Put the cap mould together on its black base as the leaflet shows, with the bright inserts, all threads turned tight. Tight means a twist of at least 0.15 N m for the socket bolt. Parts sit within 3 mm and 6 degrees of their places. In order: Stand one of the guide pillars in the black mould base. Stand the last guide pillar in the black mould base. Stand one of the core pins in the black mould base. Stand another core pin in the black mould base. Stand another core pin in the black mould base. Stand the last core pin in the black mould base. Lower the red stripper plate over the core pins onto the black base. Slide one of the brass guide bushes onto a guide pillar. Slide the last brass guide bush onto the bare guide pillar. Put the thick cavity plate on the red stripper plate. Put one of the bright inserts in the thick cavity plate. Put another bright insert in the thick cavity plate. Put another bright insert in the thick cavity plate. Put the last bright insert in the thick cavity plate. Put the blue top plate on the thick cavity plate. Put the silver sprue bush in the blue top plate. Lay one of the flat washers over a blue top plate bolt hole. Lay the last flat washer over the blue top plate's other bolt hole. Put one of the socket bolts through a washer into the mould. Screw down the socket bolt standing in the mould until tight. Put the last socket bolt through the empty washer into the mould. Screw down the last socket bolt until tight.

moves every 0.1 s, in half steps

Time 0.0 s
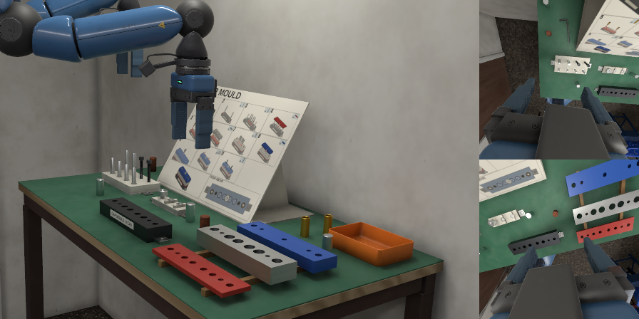C511 R477551544500600500550500414094e398500535 L428529660500600500550500414094e355494638

hold
B501497501
B503489502
B507479504
B511468506
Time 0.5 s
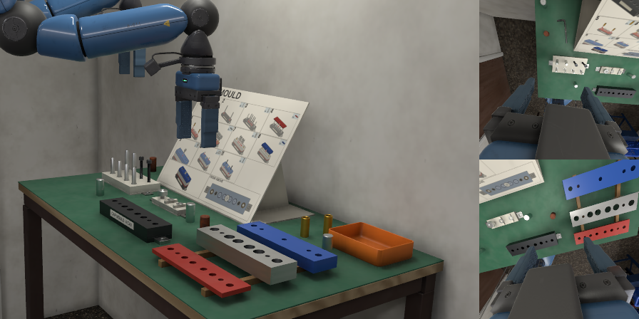C511 R481550542501600500551499414094e402500532 L431529658501600500551499414094e358494635

B514459507
R508506494 B516451508
B518445510
B520441511
B521439511
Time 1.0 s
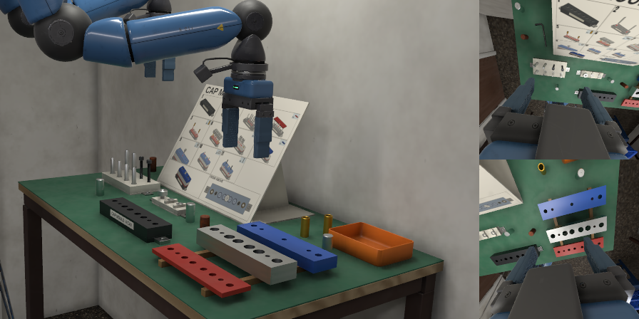C511 R507551527500600500554500416094e425500516 L452529641500600500554500416094e378494617

B521439511
B520440511
B519443511
B518447510
B516453509
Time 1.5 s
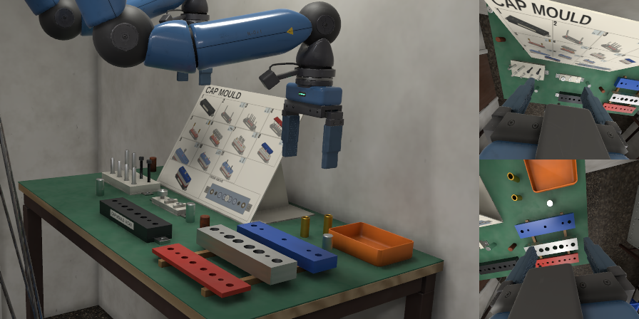C511 R534552513500600500557500418094e453500498 L475529624500600500557500418094e401494597

B512462507
B509471505
B506481503
B503492502
hold
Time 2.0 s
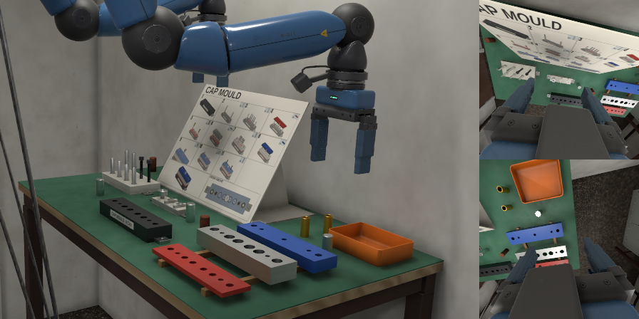C511 R544552508500600500559500419094e465500491 L483529618500600500559500419094e412494589

hold
hold
hold
hold
R479508493500472500500 L476508513500516500500 B500500500
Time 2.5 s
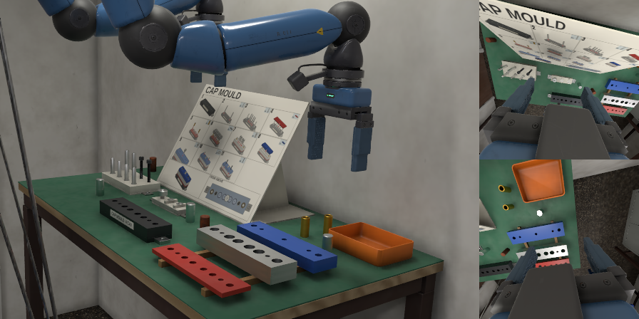C511 R542551508500600500561500421094e465500491 L481529619500600500557500418094e411494589

R449512489500444500480 L446518534500530500460
R424516486500434500500 L424528548500534500460
R410518484500434500500 L415532555500534500460
R405526480500436500500 L415538555500532500460
R406532478500436500500 L419542550500530500460
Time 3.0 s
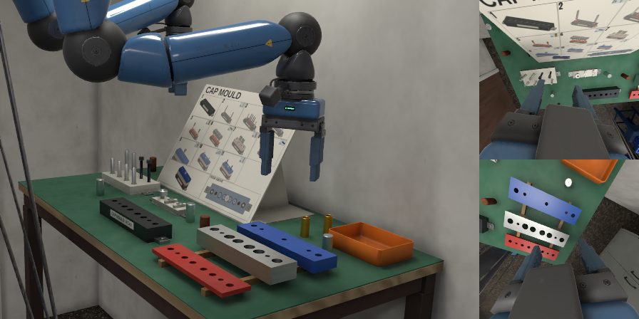C511 R520557504500600500595500470074e445506487 L460538633500600499529499404054e398500590

R408540478500436500500 L424548548502528501471
R410544479499436502500 L426552548502528501500
R412548480499438502500 L428558547502528501500
R413554482500440500500 L431566546500528500500
R419564482500442500500 L437574540500526500500
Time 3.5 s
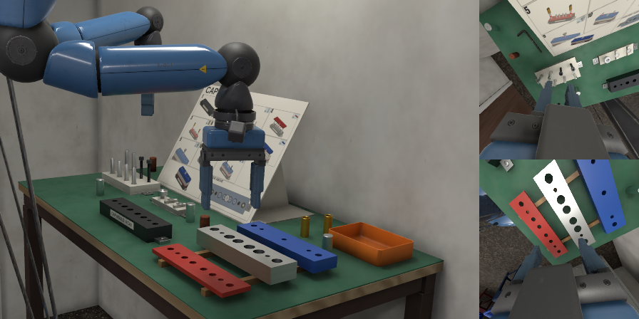C511 R496571498500600500596500529074e420507481 L441555646500600499503499400028e386504589

R431572484500444500500 L448580533502522501500
R451578489500452500500 L465584522502520501500
R470578494500462500500 L481580512502516501500
R489556496500480500500 L494558504
R498530499500494500500 L499532502
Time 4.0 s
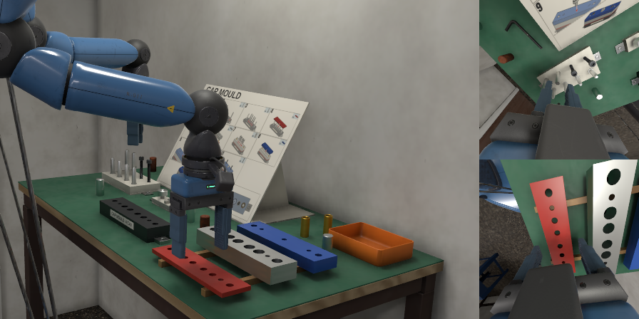C511 R486589496500600500581500559074e412505479 L434574650500600500489500401028e383504589

R500512500 L500512500500500500500
R498506499
R500502500
hold
hold
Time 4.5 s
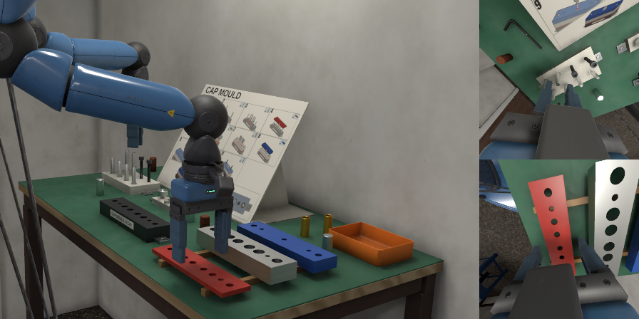C511 R486590496500600500581500559074e413505480 L434575650500600500489500401028e383504589

hold
L499512502
L496524505
L497528503
L497530501
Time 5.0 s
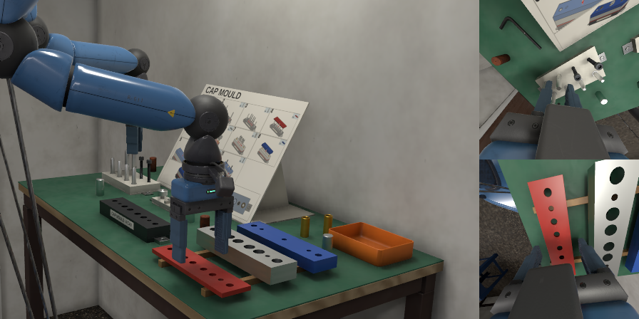C511 R486590496500600500581500559074e413505480 L433580651500600500490500401028e384504590

L500530500
L500524500
L500516500
L500510500
hold
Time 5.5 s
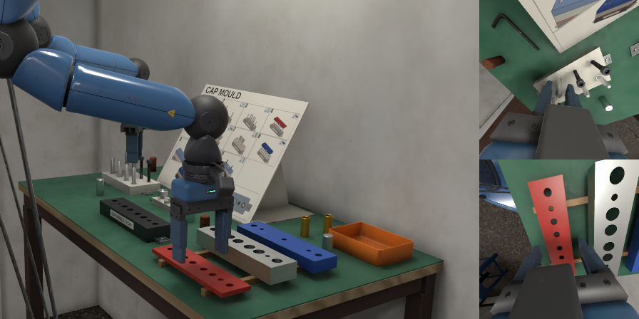C511 R486590496500600500581500559074e413505480 L433585651500600500489500401028e385503592

hold
L500500500502500501472
hold
L500500500500500500500
hold
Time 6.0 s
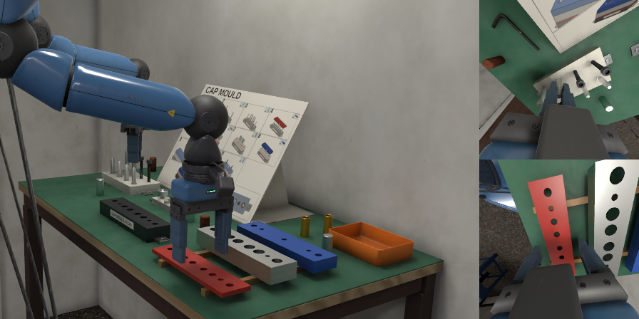C511 R486590496500600500581500559074e413505480 L433585651500600500489500401011e385503591

hold
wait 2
L500494500
L500488500
L499478497
L499468497
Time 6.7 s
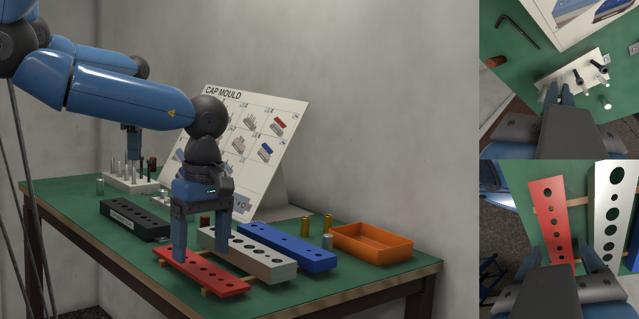C511 R486590496500600500581500559074e413505480 L433583651500600500489500401011e384504591

L500456500
L501446496
L502446471
L502454439
L503466412
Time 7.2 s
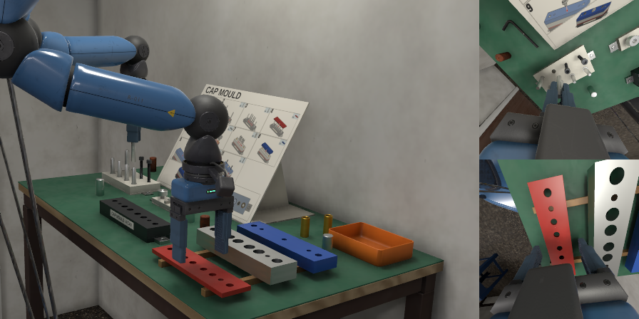C511 R486590496500600500581500559074e413505480 L434570644500600501489501401011e380506585

L505478396
L507486390
L511492389
R500500500 L515496389
L517498390
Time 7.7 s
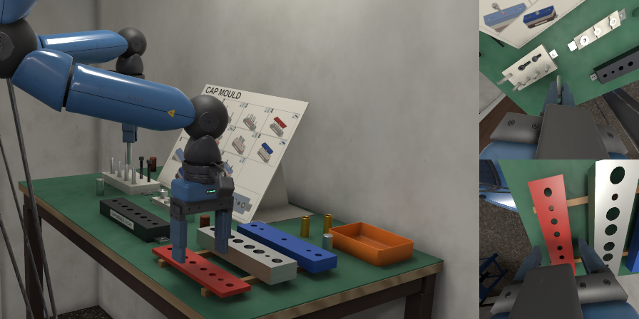C511 R486590496500600500581500559074e413505480 L436566615500600501490501401011e369507572

L521500391
L523502392
L527504391
L531506392
L535508394
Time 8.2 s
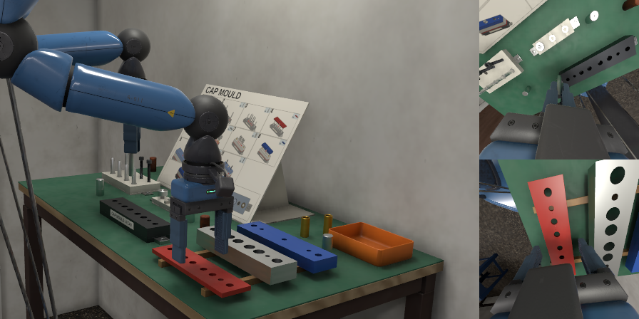C511 R486590496500600500581500559074e413505480 L443566586500600501489501401011e364507570

L539508395
L543510396
L544512397
L548514398
L549516401
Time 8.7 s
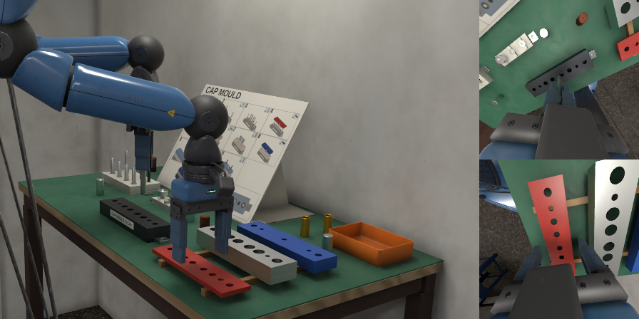C511 R486590496500600500581500559074e413505480 L454569558500600501489501401011e375507570

L543522413
L534528432
L520530460
L507526487498500499500
L500518500
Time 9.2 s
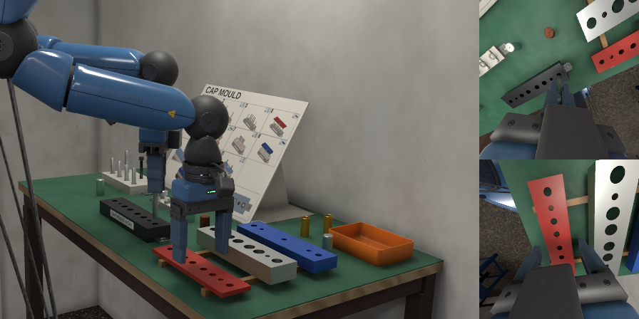C511 R486591496500600500581500559074e413505480 L461576543500600500489500401011e386505566

L500510500
L502504501
hold
L500500500
hold
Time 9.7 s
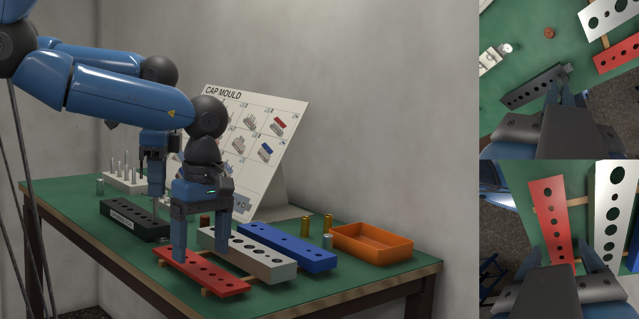C511 R486591496500600500581500559074e413505480 L462578543500600500490500401011e386505566

hold
L498502499
L496504499
L497508501
L500508500
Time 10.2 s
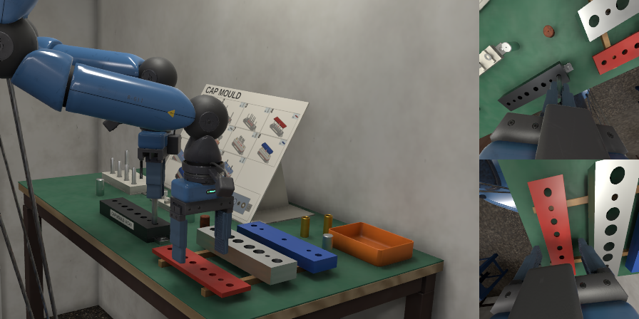C511 R486590496500600500581500559074e413505480 L461579543500600500489500401011e386505566

L500506500
L498504499
L498502499
hold
hold
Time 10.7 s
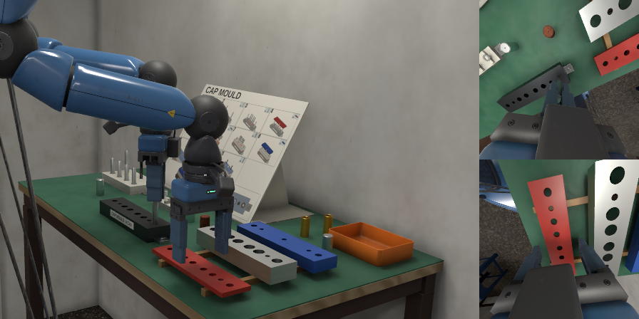C511 R486590496500600500581500559074e413505480 L461580543500600500490500401011e386505566

L498510499
L498522499
L498520499
L500510500499500502510
L500504500499500502509
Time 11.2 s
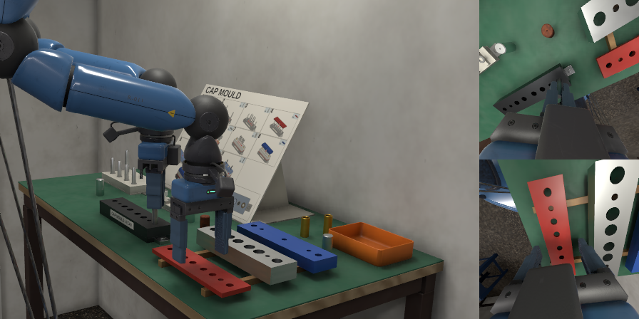C511 R486590496500600500581500559074e413505480 L461584543500600500489500401011e387505565

hold
L498500499
L500498500
L500492500
L500482500
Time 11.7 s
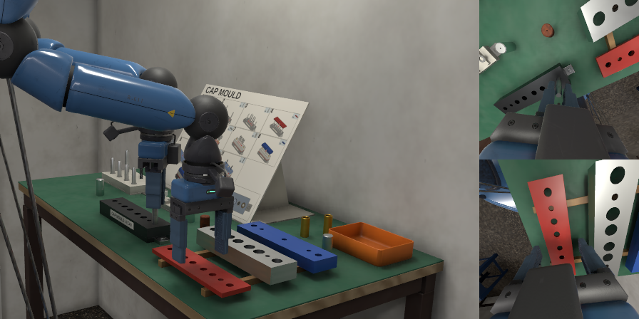C511 R486591496500600500581500559074e413505480 L461583543500600500490500401020e387505565

L500466500
L499454504
L492454529
L481462559500500500508
L474474582
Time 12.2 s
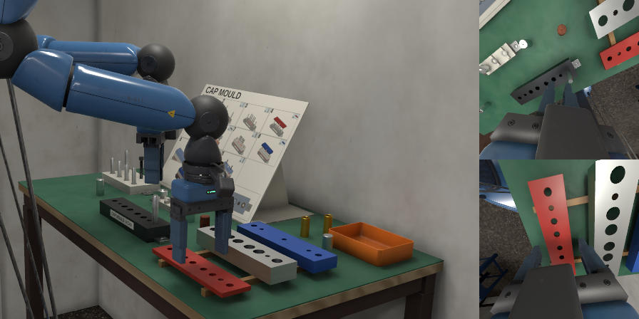C511 R486591496500600500581500559074e413505480 L459572552500600500489500401020e382506568

L471482596
L471488602
L470490604
L471492602
L471494602
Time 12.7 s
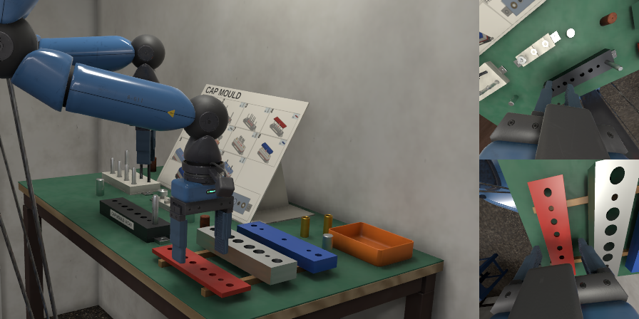C511 R486590496500600500581500559074e413505480 L451569579500600499490499401028e372507571

L470494604
L468496603
L470498604
L470498604
L470498604
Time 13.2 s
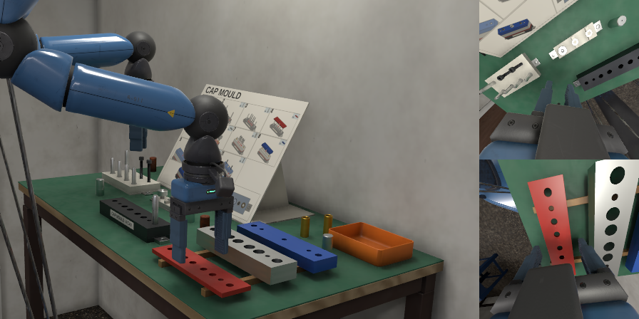C511 R486590496500600500581500559074e413505480 L442568607500600499490499401028e370507572

L472500605
L471502606
L469502606
L470502604
L472504605
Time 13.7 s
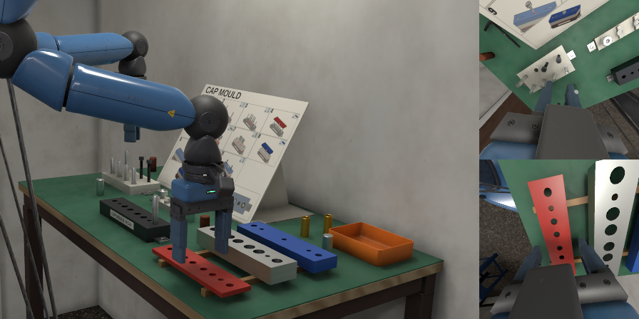C511 R486590496500600500581500559074e413505480 L434568636500600499490499401028e376507579

L472508605
L471510602
L475516591
L479522571
L488524540
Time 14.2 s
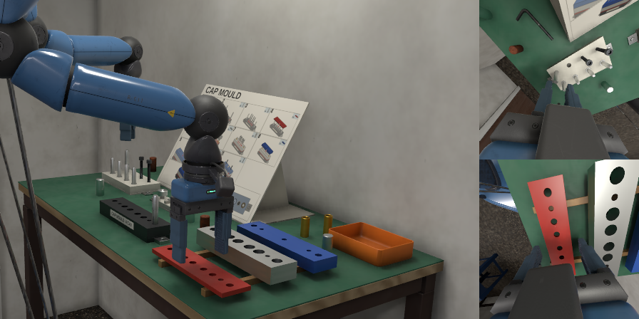C511 R486590496500600500581500559074e413505480 L427572659500600499490499401028e382504592

L497520514
L500512500
hold
hold
hold
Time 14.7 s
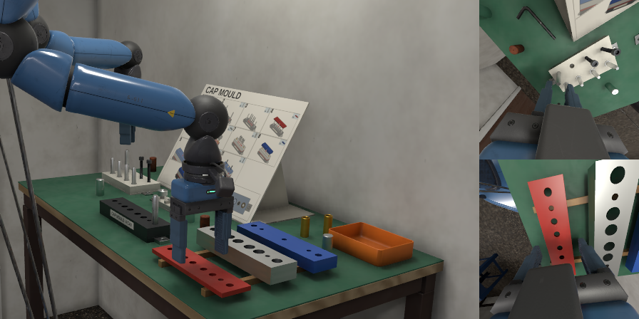C511 R486590496500600500581500559074e413505480 L427575659500600500489500401028e383503594

L500510500
L499522502
L499534502
L499540502
L500532500
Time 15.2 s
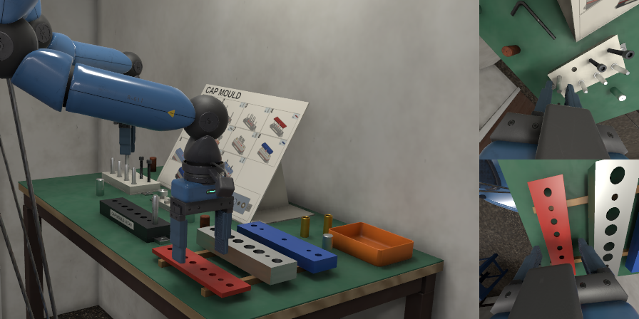C511 R486590496500600500581500559074e413505480 L427583659500600500489500401028e384503595

L500522500
L500512500
L500506500
hold
L500500500
L500500500500500500472
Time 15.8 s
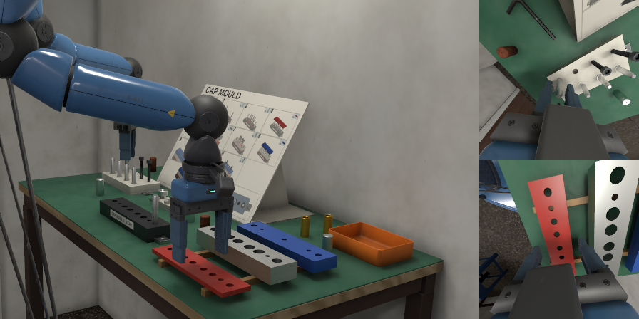C511 R486590496500600500581500559074e413505480 L427585659500600500489500401028e385502596

hold
hold
hold
hold
hold
L500498500
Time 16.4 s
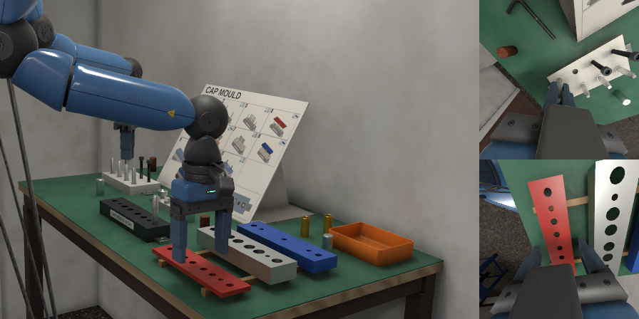C511 R486590496500600500581500559074e413505480 L427585659500600500489500401011e385502596

L500494500
L500488500
L498478499
L498468499
L500456500
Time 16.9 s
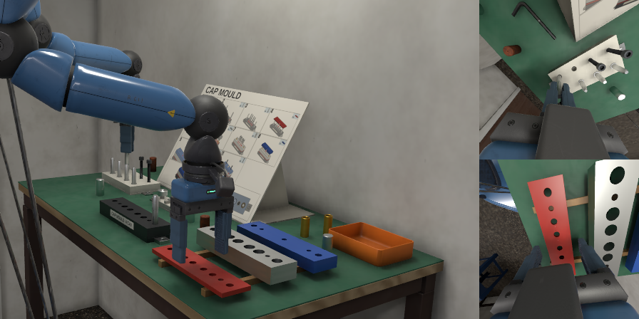C511 R486590496500600500581500559074e413505480 L427580659500600500490500401011e384503595

L499446496
L503444473
L505450449
L506464424
L507478407
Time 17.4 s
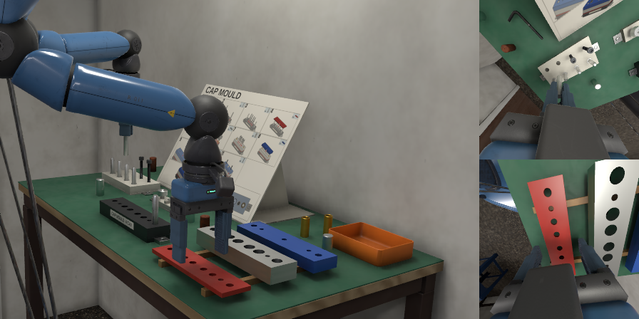C511 R486590496500600500581500559074e413505480 L428567647500600500489500401011e379505586

L510488400
L510494400
L508498399
L508502399
L510506400
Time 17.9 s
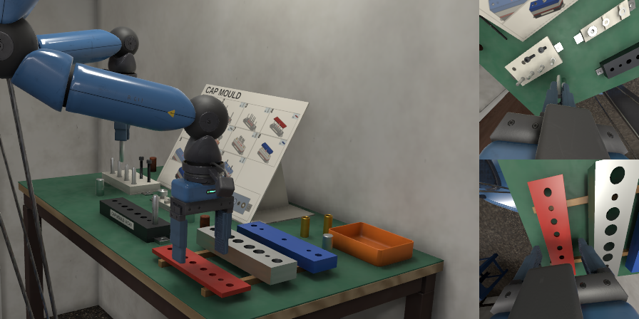C511 R486590496500600500581500559074e413505480 L431566619500600501489501401011e368507571

L510508400
L510510400
L510512400
L510516400
L508520403
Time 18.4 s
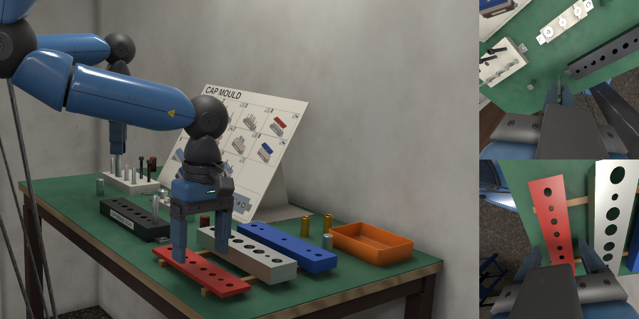C511 R486590496500600500581500559074e413505480 L433569592500600501489501401011e358507568

L507528418
L505532436
L504532463
L502528488
L501520498
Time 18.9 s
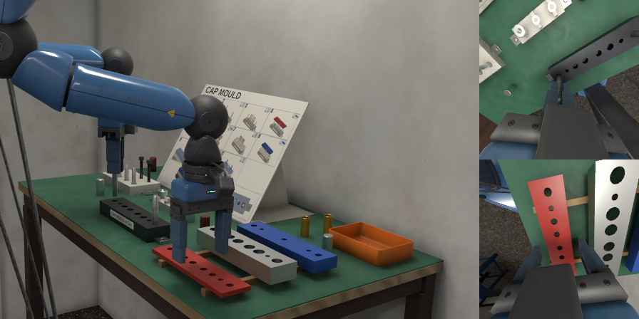C511 R486590496500600500581500559074e413505480 L434577581500600500489500401011e356507569

L500512500
hold
hold
hold
L500500500
L499504502
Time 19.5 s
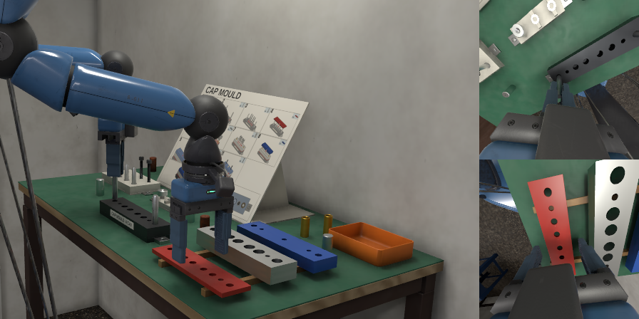C511 R486590496500600500581500559074e413505480 L434578581500600500489500401011e356507569

L499508502
L500508500
L498506499
L500504500
L500502500
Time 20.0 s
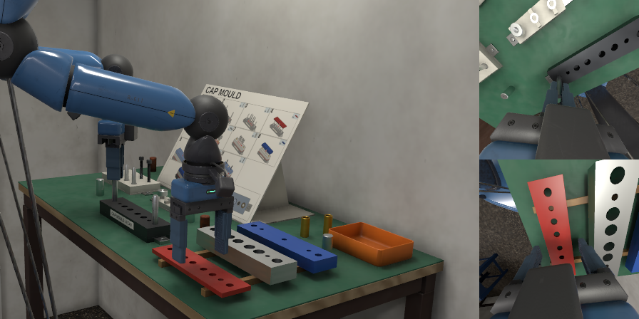C511 R486590496500600500581500559074e413505480 L434580581500600500489500401011e356507569

hold
hold
L500506500
L500514500
L500516500
L500512500
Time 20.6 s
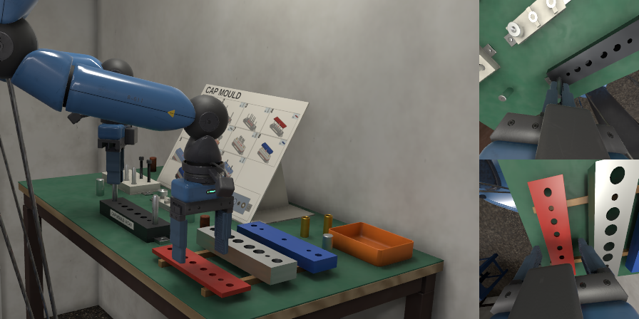C511 R486590496500600500581500559074e413505480 L434582581500600500489500401011e357507569

L500508500
L500504500501500498510
L500502500500500500509
L500500500500500500500
hold
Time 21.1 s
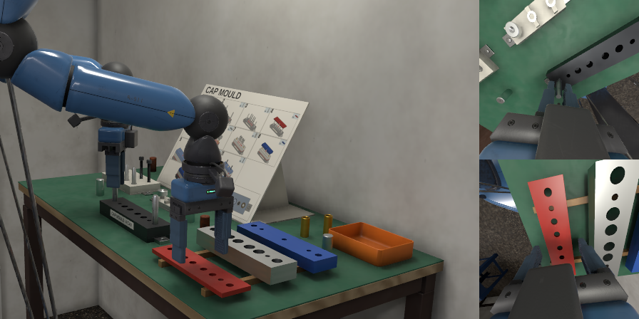C511 R486590496500600500581500559074e413505480 L434584581500600500489500401021e357507569

L500498500
L500492500
L500482500
L498466499
L499454504
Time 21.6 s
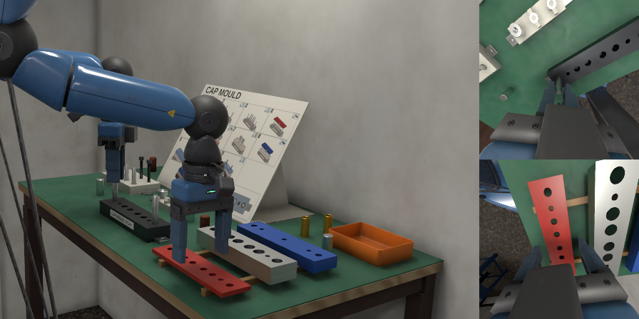C511 R486590496500600500581500559074e413505480 L434580581500600500489500401020e356507569

L502456526
L504462554500500500504
L506474579
L508486594
L507494600
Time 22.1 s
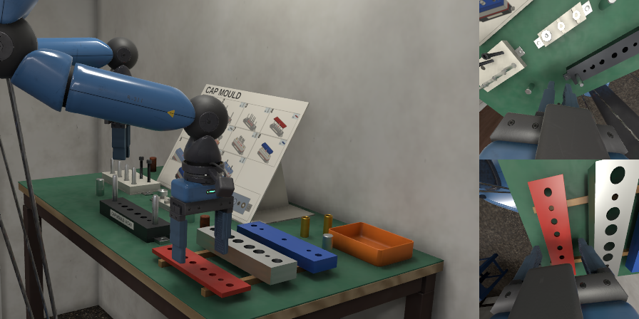C511 R486590496500600500581500559074e413505480 L435571597501600500490500401020e360507568

L507500602
L507508602
L506514597
L505524582
L505534563
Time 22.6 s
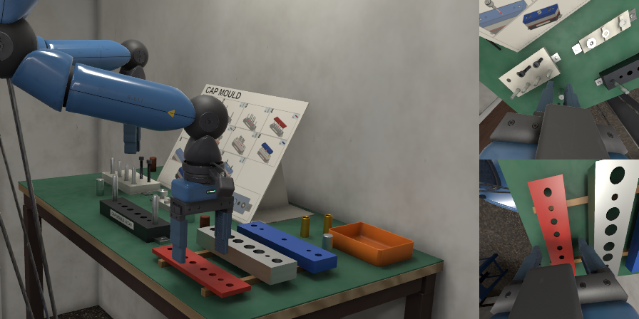C511 R486590496500600500581500559074e413505480 L437574623501600499490499401024e373507575

L503532535
L500524511
L500514500
hold
hold
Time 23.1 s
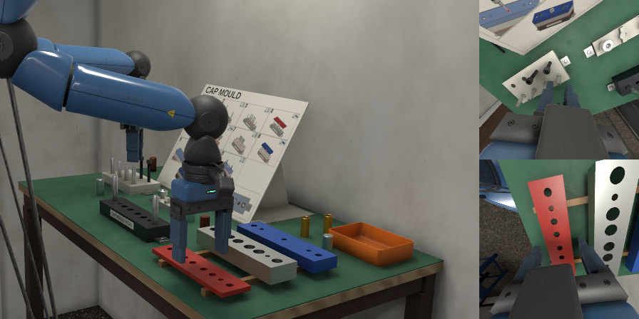C511 R486590496500600500581500559074e413505480 L437579627500600500489500401024e376507578

hold
L499518502
L497536501499500502500
L497540501
L499534502
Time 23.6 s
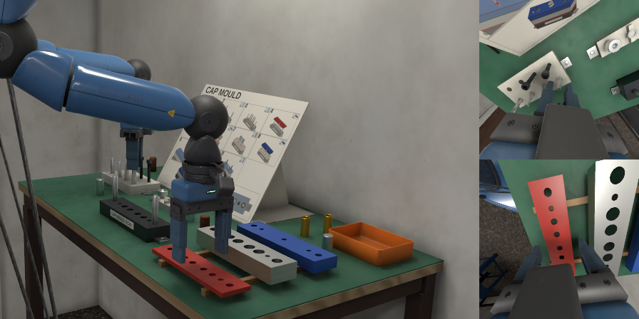C511 R486590496500600500581500559074e413505480 L437586628499600500489500401024e377506579

L498524499
L498514499
hold
hold
L500498500500500500476
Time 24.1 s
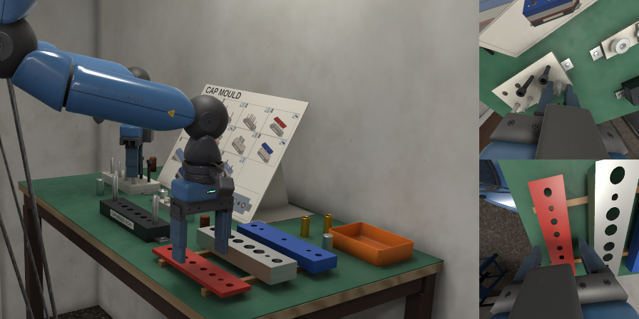C511 R486590496500600500581500559074e413505480 L437589628499600500489500401024e378506580

hold
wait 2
L500500500
hold
hold
L500494500
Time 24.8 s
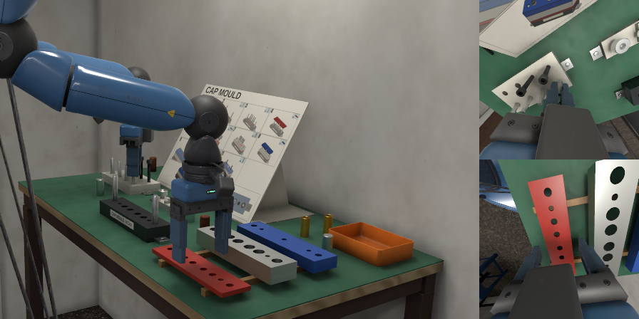C511 R486590496500600500581500559074e413505480 L437589628499600500489500401009e378506580

L500488500
L500480500
L500470500
L500456500
L502448494
